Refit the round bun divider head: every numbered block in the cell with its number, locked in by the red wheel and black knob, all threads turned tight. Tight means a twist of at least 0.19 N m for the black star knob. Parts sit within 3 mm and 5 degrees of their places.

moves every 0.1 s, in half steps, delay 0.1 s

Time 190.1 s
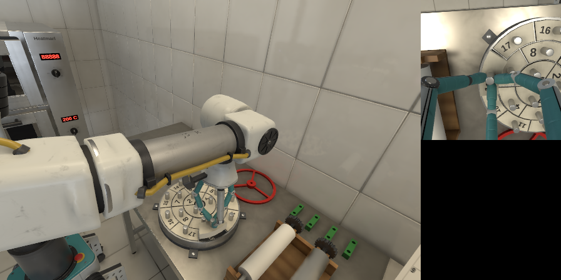C530 R507612338500600500487500599008t500487699i508506699m495505698e441531278

R496502500
hold
Ri492488496m504491497
hold
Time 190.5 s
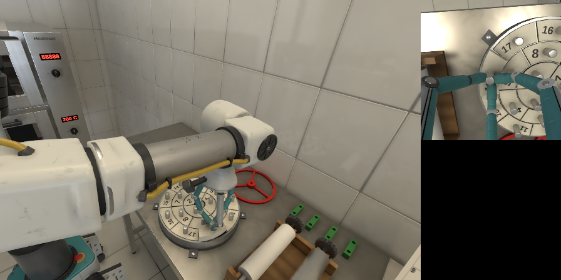C530 R507614338499600499488500599008t500487699i508506699m495505699e442531278

R498496501500502500500
R500496504497506499500
R501496506496512500500
R502496508494514501500
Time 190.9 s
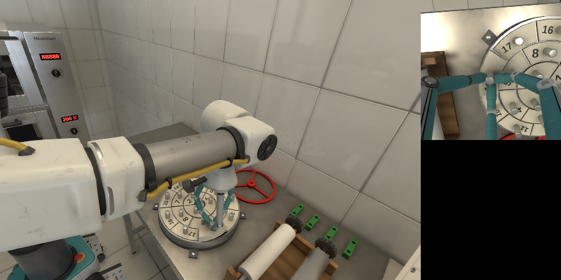C530 R507614338499600499489501599008t500487700i508506699m494504699e442531278

R501498506494512501500
R500502504t501514495i492488495m503491497
R498506501
R497506499
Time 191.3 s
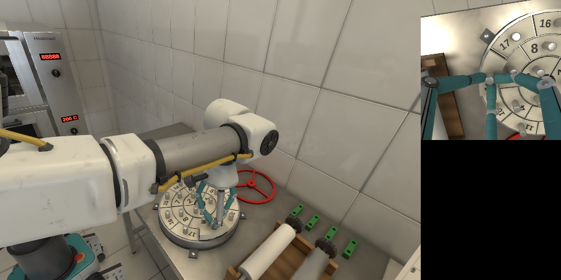C530 R508614339499600496495504600008t500487699i508506699m494504699e444531280

R497506499
R496504500
R496506500
R497508502
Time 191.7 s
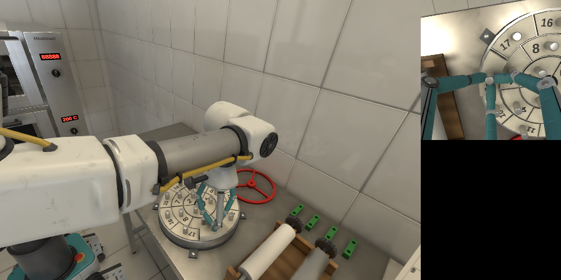C530 R508616338499600496496504600008t500486699i508506699m494504698e444531280

R497510499
R497510499
R497512499
R497512499t501515495i493489496m503491498
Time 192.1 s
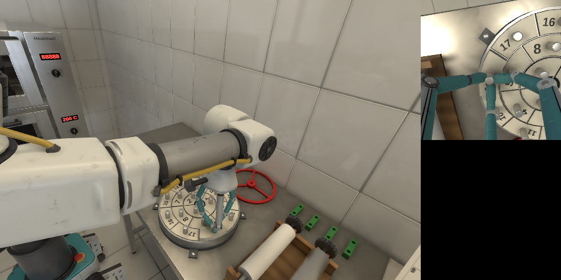C530 R508618339499600496496504600008t500486699i508506699m494504698e445532280

R497512499
R496510500
hold
Rt501514495i492488495m506495497
